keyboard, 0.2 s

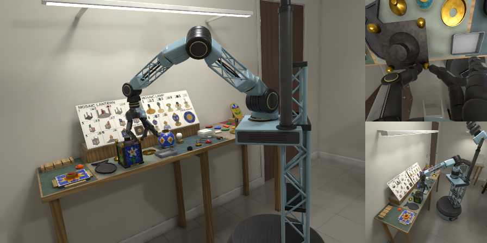R -284 343 1344, 1 100 0, 90 -1 43, 14, tips 0 -21 176, 30 108 170, 0 17 178, -30 105 172. Base. Camera 502, -2 20 98, 100 9 0

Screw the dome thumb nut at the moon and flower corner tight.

> w1 q21 l1 z6 thumb 0 -3 0 index 0 2 -1 middle 0 3 0 ring 0 2 -2
